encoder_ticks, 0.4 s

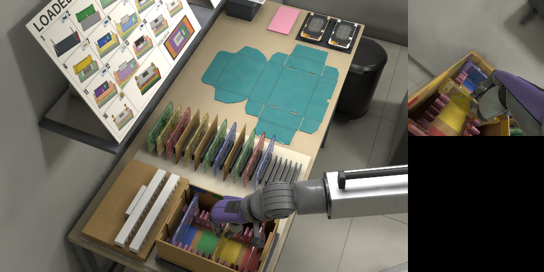R joints -41 81 171 -18 -46 30, 640 474 110, 1 1 -100, 94 33 1, 4, tips 15 39 121, 23 58 122, 6 57 122, -8 29 64, -17 31 56. Torso joints 673. Base. Camera 292 946 1205, 42 -48 -77, -76 -65 0
1584,2969,171,1845,1520,2386,4,15,39,121,23,58,122,6,57,122,-8,29,64,-17,31,56,673,0,0,2048

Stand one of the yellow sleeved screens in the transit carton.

1584,2969,171,1846,1520,2386,4,15,38,121,23,59,122,7,58,122,-8,29,64,-16,31,56,673,0,0,2048
